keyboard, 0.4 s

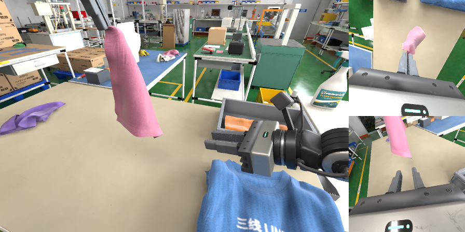R 91 253 272, -76 36 54, 58 0 82, 27. L -147 27 379, 21 96 21, -32 27 -91, 3. Base. Head 20 34. Camera 448, 0 57 82, 100 0 0

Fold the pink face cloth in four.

R> a7 f1 L> d13 r4 s4 x3
